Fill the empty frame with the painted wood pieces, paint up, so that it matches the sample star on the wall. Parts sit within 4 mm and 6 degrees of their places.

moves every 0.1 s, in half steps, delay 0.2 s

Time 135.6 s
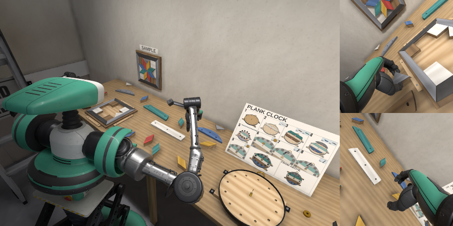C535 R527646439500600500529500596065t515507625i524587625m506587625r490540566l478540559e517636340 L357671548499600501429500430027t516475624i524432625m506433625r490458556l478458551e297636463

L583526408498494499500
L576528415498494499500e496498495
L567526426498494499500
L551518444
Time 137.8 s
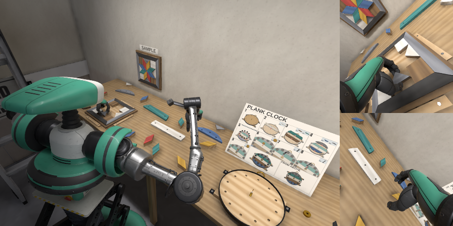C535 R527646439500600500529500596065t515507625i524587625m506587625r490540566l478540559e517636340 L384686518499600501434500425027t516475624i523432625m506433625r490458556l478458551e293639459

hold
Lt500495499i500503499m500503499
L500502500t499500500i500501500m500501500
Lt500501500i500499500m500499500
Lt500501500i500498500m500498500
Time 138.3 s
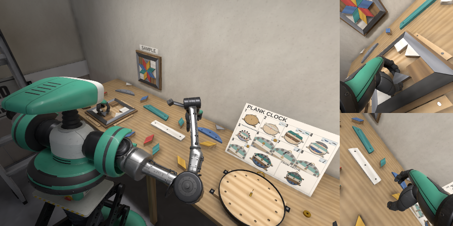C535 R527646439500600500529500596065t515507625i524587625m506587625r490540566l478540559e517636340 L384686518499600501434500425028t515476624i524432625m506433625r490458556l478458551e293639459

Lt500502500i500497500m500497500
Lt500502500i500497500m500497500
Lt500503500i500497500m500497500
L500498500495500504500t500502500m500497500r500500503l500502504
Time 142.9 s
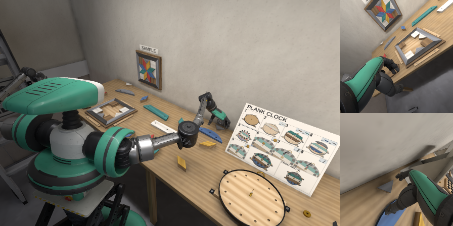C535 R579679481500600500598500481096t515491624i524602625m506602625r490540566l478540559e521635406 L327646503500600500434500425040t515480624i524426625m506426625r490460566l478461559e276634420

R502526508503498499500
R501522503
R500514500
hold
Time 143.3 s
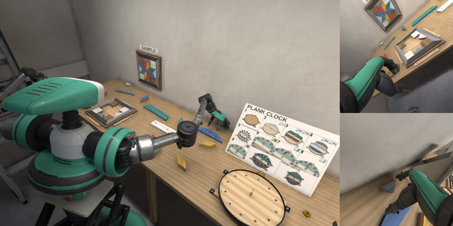C535 R580683482500600501598500482096t515491624i524602625m506602625r490540566l478540559e521637407 L327646504500600500434500425040t515480624i524426625m506426625r490460566l478461559e276634420

hold
hold
Rt500502500i500499500
Rt500506501i500498500m500497500
Rt500502500i500499500m500498500
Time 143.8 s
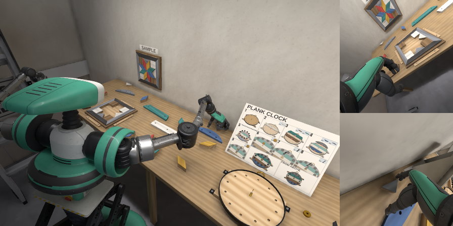C535 R580684482500600501598500482096t515491624i524602625m506602625r490540566l478540559e521637407 L327646504500600500434500425040t515480624i524426625m506426625r490460566l478461559e276634420

Rt500503501i500499500
Rt500507501i500496501m500497500r500501498l500500499
Rt500501500i500498500m501500500r500500501l500499501
Rt500502500i500499500m500498500r500500501l501500500
Rt500497499m500498500l501500501
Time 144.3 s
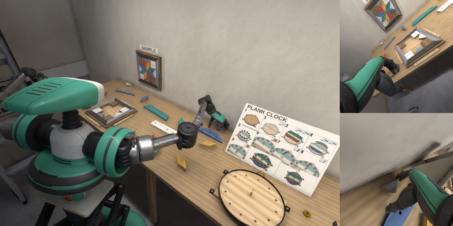C535 R580684482500600501598500482087t515498625i524599626m506599625r490540565l478540559e521637407 L327646503500600500434500425040t515480624i524426625m506426625r490460566l478461559e276634420

Rt500499500m500499500
Rt500505500i500497500m500497500r500500499l500500499
Rt500502500m500497500r499500500l500499500
Rt500499500i500499500m499500500r500500501l500499500
Rt500502500i500499500m500497500r500501500l500500499
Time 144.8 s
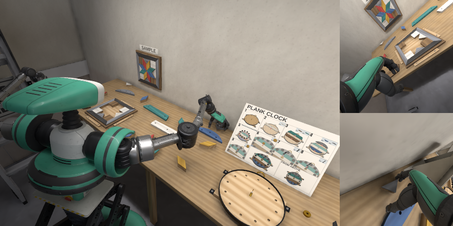C535 R580684482500600501598500482084t515499625i524597626m507597625r490540566l479539559e521637407 L327646503500600500434500425040t515480624i524426625m506426625r490460566l478461559e276634420

Rt500500499m500499500r501500500l500501500
Rt500501500i500501500
Rt500505500i500497500m500496500r500500498l500500499
Rt500501500m500498500r499500500l500500501
Rl500500501
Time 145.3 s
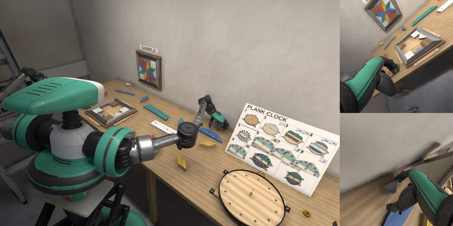C535 R580684482500600501598500482079t515500625i524595626m506594625r491540566l479539559e521637407 L327646503500600500434500425040t515480624i524426625m506426625r490460566l478461559e276634420

Rt500501500i500501500m500498500r500500501l500500501
Rt500507500i500499500m500496500r500500498l501500498
R498500499t500502500i500497500m500498500r501500500l501500500
Rm500499500r500500501
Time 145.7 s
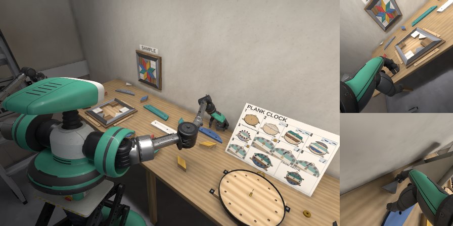C535 R580684482500600501598500482074t515503625i524593626m506591625r490540566l478539560e521637407 L327646503500600500434500425040t515480624i524426625m506426625r490460566l478461559e276634420

Rt500499500i500502500r500500501l500500501
Rt500505500i500501500m500497500r500500499l500500499
Rt500510500i500497500m500495500r500500497l500500497
Rt500510499m500495499r500500497
Rt500497500i500500499m501500500r500500502l500500501
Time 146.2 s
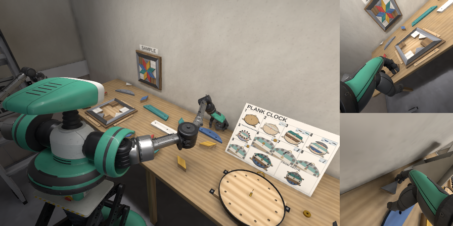C535 R579684482500600501598500482069t515507625i524592626m506588625r490540566l479539559e521637406 L327646503500600500434500425040t515480624i524426625m506426625r490460566l478461559e276634420

Ri500497500m500502500r500500503
Rt500496500i500495500m500499501r500500502
Rm500498500l500500501
Ri500497500
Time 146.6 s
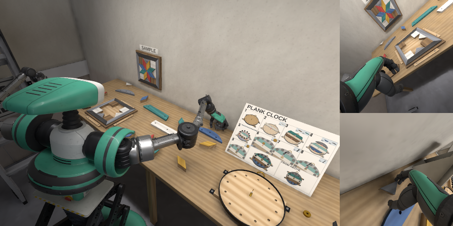C535 R579684482500600501598500482063t515510625i524589625m507586625r490540566l479539559e521637406 L327646503500600500434500425040t515480624i524426625m506426625r490460566l478461559e276634420

Rt500501500
Rt500500499i500501500
R499500502t500505500i500498500m500498500r500500499l500500499
Rt500509500i500495500m500495500r500500497l501500497
Rt500512499i499493499m500493499
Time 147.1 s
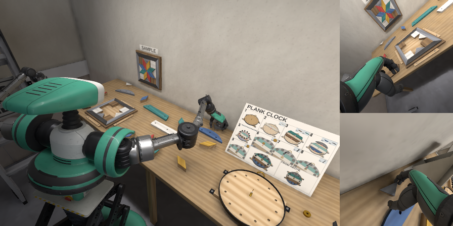C535 R579684482500600501598500482059t515510624i524584626m507584625r490540566l478539560e521637406 L327646503500600500434500425040t515480624i524426625m506426625r490460566l478461559e276634420

Rt500510499i499493499m500494499r500500497l501501497
Rt500494500i500501500m500502500r500500502l500500502
Rt500491501m500504501r500500502l500500502
Rl500499502
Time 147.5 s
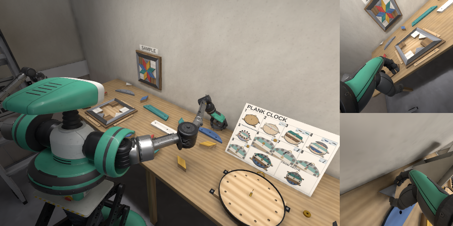C535 R579685483500600501598500482040t515522623i523577625m506577624r490540563l479540556e521637407 L327646503500600500434500425040t515480624i524426625m506426625r490460566l478461559e276634420

Rr500500501l500500501
Rl500500501
R501502498
R503508499
R503510499t500505500i500495500m500495500
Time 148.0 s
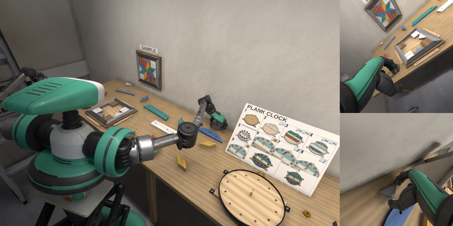C535 R579685482500600501598500482053t515513624i523580625m506580625r491540566l479539559e521637407 L327646503500600500434500425040t515480624i524426625m506426625r490460566l478461559e276634420

R503510499
R501506498t500505500i500495500m500495500
R501504498t500501500i500495500m500495500
Rt500499500i500501500m500495500
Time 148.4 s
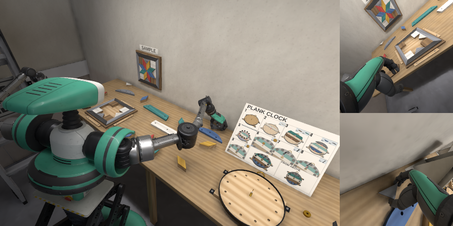C535 R580687482500600501598500482045t515516625i524576625m506576625r491540566l479539559e521638407 L327646504500600500434500425040t515480624i524426625m506426625r490460566l478461559e276634420

Ri500501500m500495500
Rm500495500
Rm500495500
R500498500m500495500
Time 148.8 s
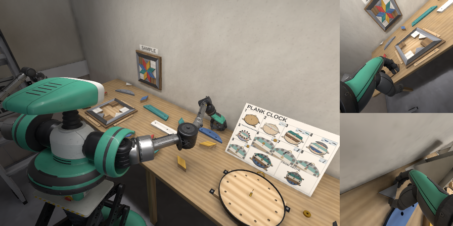C535 R580687482500600501598500482043t515515625i524576625m506570625r491540566l479539559e521638407 L327646503500600500434500425040t515480624i524426625m506426625r490460566l478461559e276634420

Rm500494500
Rm500494500
Rm500494500
Rm500494500
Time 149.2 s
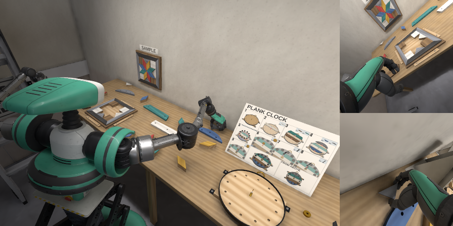C535 R580687482500600501598500482040t515515625i524576625m506564626r490540566l479539559e521638407 L327646503500600500434500425040t515480624i524426625m506426625r490460566l478461559e276634420

Rm500494500
Rm500494499
Rm500494499
Rt500505500i500498500m500498499
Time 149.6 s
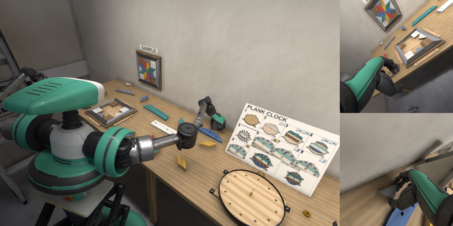C535 R580687482500600501598500482037t515515625i524576625m506557626r491540566l479539559e521638407 L327646503500600500434500425040t515480624i524426625m506426625r490460566l478461559e276634420

Rt500509499i500496500m500498499r500501498l500500498
Rt500507499i500497500m500500499r500500497
Rt500507499i499495499m500497499l501500497
Rt500507499i499494499r500500497
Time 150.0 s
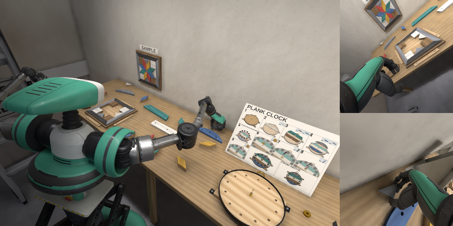C535 R580687482500600501598500482032t515518624i524576626m506553625r491540564l479539558e521638407 L327646503500600500434500425040t515480624i524426625m506426625r490460566l478461559e276634420

Rt500508499i499493499m500497499r500500497l501501498
Rl500500498
Rr499500497l500500498
Rt501509499l500500498
Rr500501498l500501498
